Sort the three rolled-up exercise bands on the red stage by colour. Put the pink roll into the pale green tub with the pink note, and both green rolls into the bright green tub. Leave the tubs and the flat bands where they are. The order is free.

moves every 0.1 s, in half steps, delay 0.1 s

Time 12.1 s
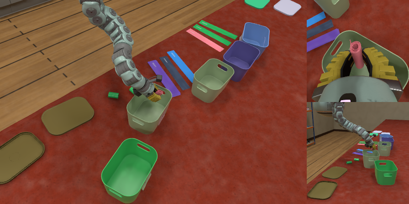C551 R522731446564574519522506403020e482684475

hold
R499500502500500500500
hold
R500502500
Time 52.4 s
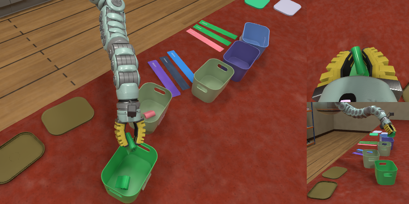C551 R495674348511569428405487473020e479646425

R502548501e500544500
R500548500e500542500
R498544499e500540500
R500540500e500540500
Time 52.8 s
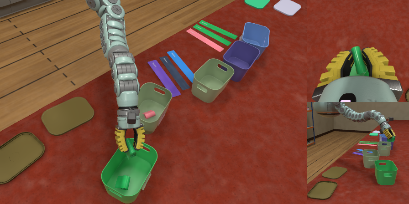C551 R495684348511569428405487473020e479654425

R500538500e500538500
R500536500e500536500
R500536500e500536500
R500534500e500534500
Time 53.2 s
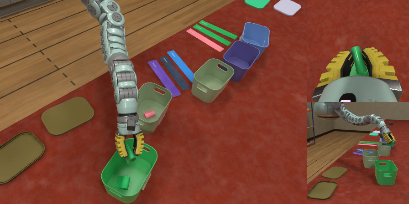C551 R495691348511568428405487473020e479660425

R500532500e501534498
R498536499e500536500
R500540500e500540500
R500540500e500540500
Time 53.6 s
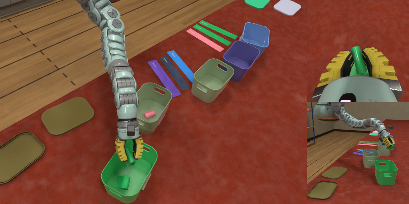C551 R495699348511569428405487473020e479670425

R500538500e500540500
R500540500e500542500
R502544501e500544500
R500542500e500540500
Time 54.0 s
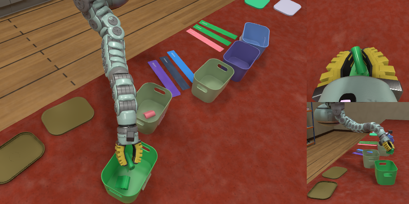C551 R495706348511568428405487473020e479676425

R498536499e500536500
R500536500e500538500
R502536501e500538500
R500536500e500536500
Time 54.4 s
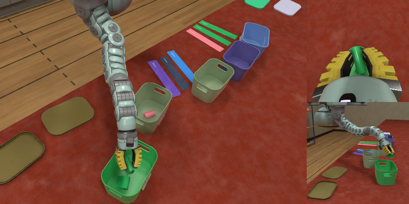C551 R495716348511569428405487473020e479687425

R498534499e500536500
R500542500e500542500
R502542501e500542500
R500538500e500538500
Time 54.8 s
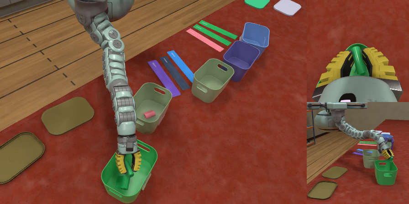C551 R495724348511569428405487473020e479695425

R498532499e500536500
R500526500e501532498
R502514501e501520498
hold
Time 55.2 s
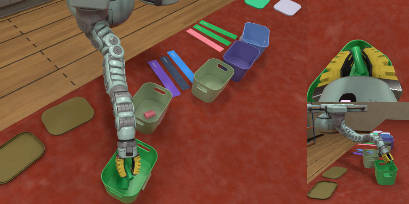C551 R495730348511569428405487473020e479700425

hold
hold
hold
R500502500
R501512503502500501500
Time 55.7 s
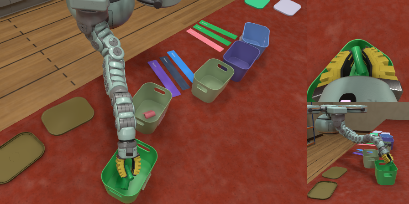C551 R495730348511569428405487473020e479701425

R503534511506504501500
R506560522512506502500
R510580528517508502500
R510590531517510502500e523526508
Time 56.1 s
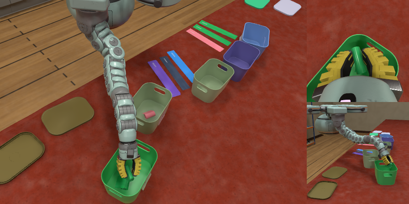C551 R496739351508573432404488475020e482704426

R511590534517510502500e517534507
R508586532517510502500e515530501
R506574526515508501500e516514500
R506558519512506502500e514508496
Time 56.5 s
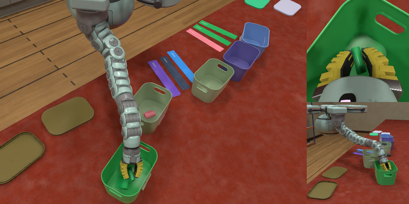C551 R498755357503580440403489480020e484709427

R503544515510506503500e506512497
R501528510506504501523e500514496
R502514505
hold
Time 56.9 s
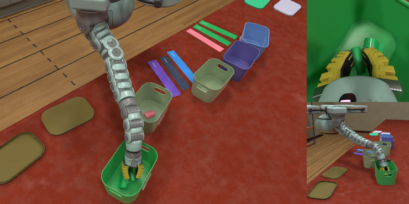C551 R499766360500584446402489483020e486711426

hold
R500500500
hold
hold
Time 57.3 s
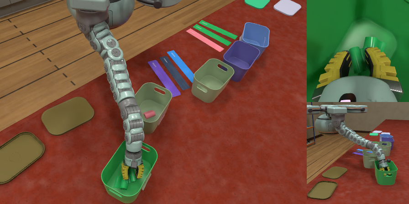C551 R499766360500584446402489483035e486711426

hold
hold
hold
R497472489494498499510
R493444480489494499500
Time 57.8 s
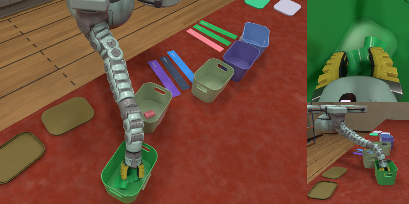C551 R499765360500584446402489483044e486712427

R489422471485490499500e477488501
R488416468483490498500
R490408465481490497500
R488410464481490497500e484464491
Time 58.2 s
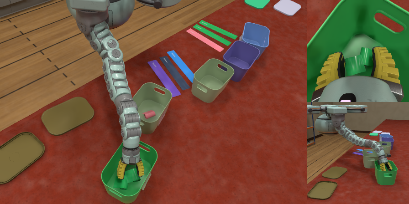C551 R497751355504578438403488479056e482710427

R490412465481492497500
R494410465480494496531
R498418462478496495500
R505426462476496494500
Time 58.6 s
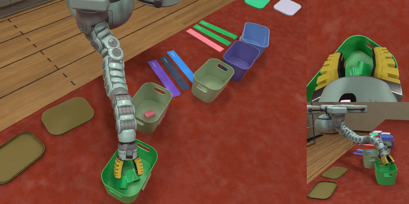C551 R495730347511568427404487474056e479701424

R509438466476498494500
R507454474482500495500
R503478486490500497500
R500492496
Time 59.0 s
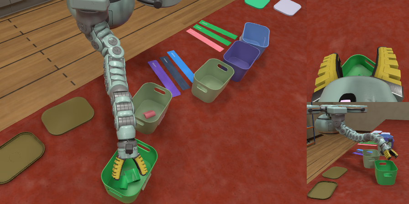C551 R496719341514557419404488475072e480697423

hold
hold
hold
hold
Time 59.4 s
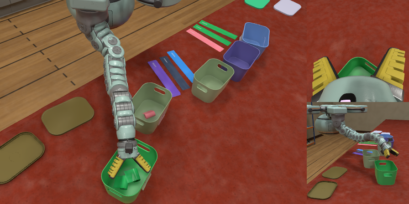C551 R496718340514555418404488475087e480697423

hold
hold
hold
hold
